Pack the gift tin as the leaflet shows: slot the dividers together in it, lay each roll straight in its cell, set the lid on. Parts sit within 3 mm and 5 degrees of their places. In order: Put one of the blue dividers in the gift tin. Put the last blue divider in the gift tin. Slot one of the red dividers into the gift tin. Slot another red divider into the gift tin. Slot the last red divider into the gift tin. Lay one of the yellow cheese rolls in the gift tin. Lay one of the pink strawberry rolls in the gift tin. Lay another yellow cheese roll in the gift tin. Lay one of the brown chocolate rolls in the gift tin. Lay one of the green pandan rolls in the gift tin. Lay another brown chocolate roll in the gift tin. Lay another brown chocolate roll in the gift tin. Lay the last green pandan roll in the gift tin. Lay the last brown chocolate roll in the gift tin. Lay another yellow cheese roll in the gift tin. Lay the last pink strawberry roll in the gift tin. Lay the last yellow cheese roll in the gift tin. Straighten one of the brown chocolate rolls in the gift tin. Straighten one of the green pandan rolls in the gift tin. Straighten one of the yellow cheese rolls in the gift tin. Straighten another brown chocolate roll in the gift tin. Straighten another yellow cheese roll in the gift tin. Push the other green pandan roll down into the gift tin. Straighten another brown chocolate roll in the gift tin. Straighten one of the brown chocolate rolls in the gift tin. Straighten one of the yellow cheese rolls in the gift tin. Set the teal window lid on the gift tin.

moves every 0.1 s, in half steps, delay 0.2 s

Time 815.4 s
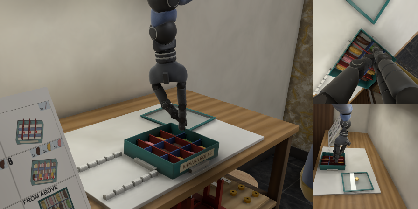C520 R519606521517599496596483478000t500525673i515530692m485527691e592474569

R515498489500586500500t500520481i500493499m500495500e552530525
R515498492500586500500t500519482m500497500e559538528
R515500492500586500500t500519483e561538527
R513498490499586502500m500492499e565536525
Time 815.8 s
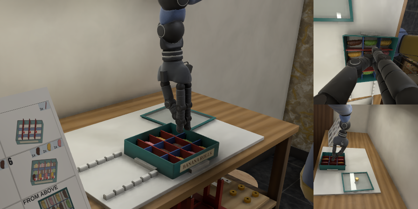C520 R522606520512599487565483426000t500523672i515528692m485525691e601476573

R516500487500586500500t500518483m500490499e563536524
R515500489500588500500t500519482e557536519
R513502487500586500500t500518482m500491499e557534519
R513504487499586502500t500520481e551534514
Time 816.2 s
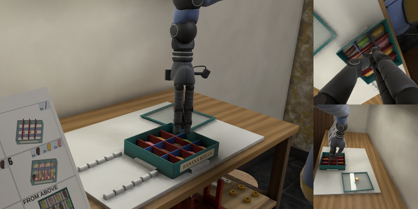C520 R525606518502599483509483402000t500522673i515527691m485525691e613482578

R515504489500586500500t500519482e547530513
R515504489500586500500t500521481e541526510
R512504489500568500500t500520482e526522506
R505500494500534500500t500521481m500493499
